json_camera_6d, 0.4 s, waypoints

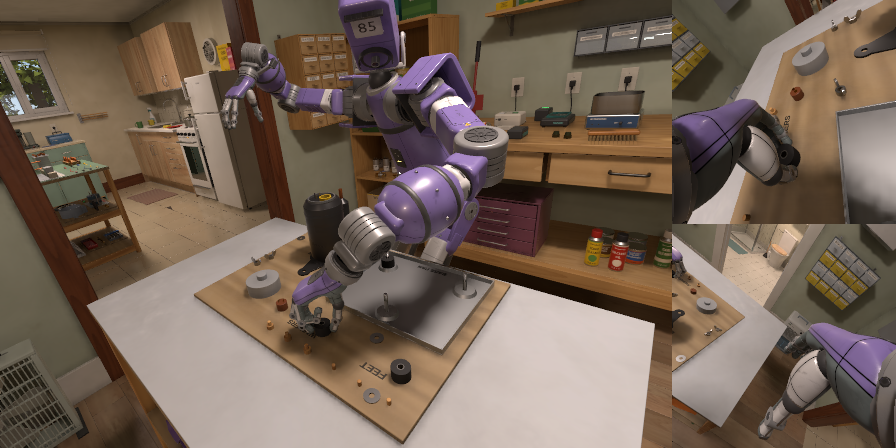R -290 -331 1098, 13 91 40, -60 39 -70, 96, tips 15 -12 123, 21 106 124, 4 106 125, -13 107 122. L -27 192 645, 12 91 39, 97 -2 -25, 28, tips 15 -25 124, 24 -68 125, 6 -68 125, -10 -40 66. Base. Camera 454, -13 -91 -40
{"right": {"position": [-0.290, -0.331, 1.098], "rotation": [0.791, 0.152, -0.592, -0.598, 0.392, -0.699], "gripper": 0.096, "thumb": [0.015, -0.012, 0.123], "index": [0.021, 0.106, 0.124], "middle": [0.004, 0.106, 0.125], "ring": [-0.013, 0.107, 0.122]}, "left": {"position": [-0.027, 0.192, 0.645], "rotation": [0.216, -0.411, 0.886, 0.969, -0.024, -0.247], "gripper": 0.028, "thumb": [0.015, -0.025, 0.124], "index": [0.024, -0.068, 0.125], "middle": [0.006, -0.068, 0.125], "ring": [-0.010, -0.040, 0.066]}, "base": [0.000, 0.000, 0.000]}

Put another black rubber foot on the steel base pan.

{"right": {"position": [-0.290, -0.331, 1.098], "rotation": [0.791, 0.152, -0.592, -0.598, 0.391, -0.699], "gripper": 0.096, "thumb": [0.015, -0.012, 0.123], "index": [0.021, 0.106, 0.124], "middle": [0.004, 0.106, 0.125], "ring": [-0.013, 0.107, 0.122]}, "left": {"position": [-0.027, 0.192, 0.645], "rotation": [0.216, -0.411, 0.886, 0.969, -0.024, -0.247], "gripper": 0.010, "thumb": [0.015, -0.032, 0.123], "index": [0.023, -0.064, 0.124], "middle": [0.006, -0.066, 0.124], "ring": [-0.010, -0.040, 0.062]}, "base": [0.000, 0.000, 0.000]}
